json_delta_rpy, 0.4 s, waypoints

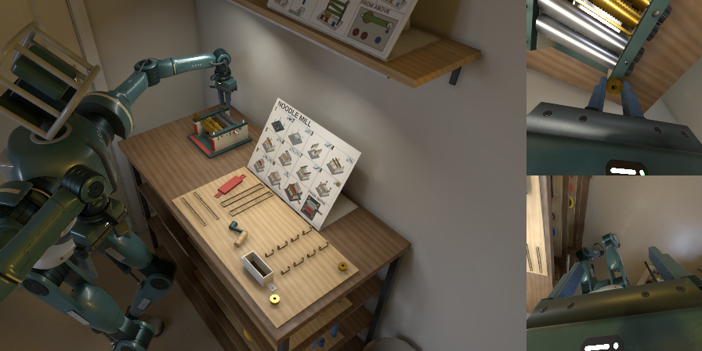R 281 -266 1114, -1 0 -100, -26 -97 0, 110. L 315 716 919, 0 0 -100, -87 50 0, 26. Base. Camera 712 -801 1854, -11 75 -65, 99 15 0

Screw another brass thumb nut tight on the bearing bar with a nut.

{"left": {"position": {"x": -1.7, "y": -0.3, "z": -1.3}, "rotation": {"roll": 0.0, "pitch": 0.1, "yaw": 35.3}, "grip": 0.32}}
